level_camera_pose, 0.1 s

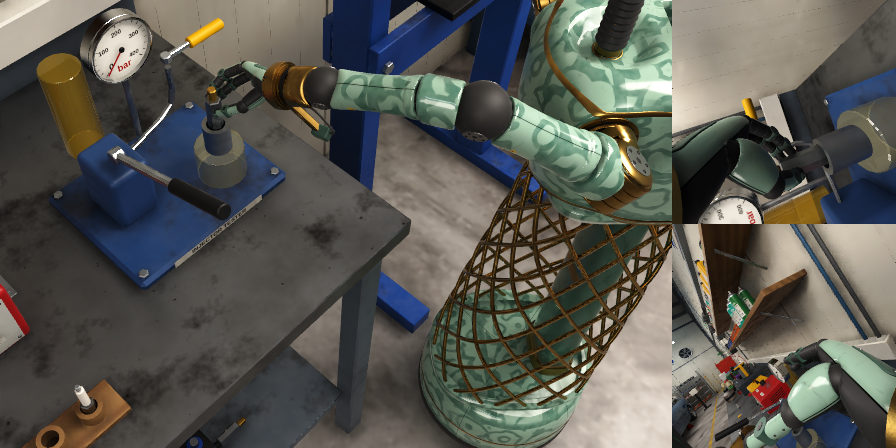R 22 644 973, -25 8 -96, -97 -9 25, 81, tips 13 -10 103, 18 89 104, 3 90 105. L -156 840 810, -82 55 -16, 22 4 -97, 15, tips 16 -27 103, 21 -55 106, 6 -55 106. Camera 1011, 2 82 58, 100 -2 0
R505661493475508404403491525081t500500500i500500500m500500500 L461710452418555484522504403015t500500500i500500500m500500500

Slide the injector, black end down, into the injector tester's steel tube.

L461712453418555484522504403000t502481493i498510496m499511496
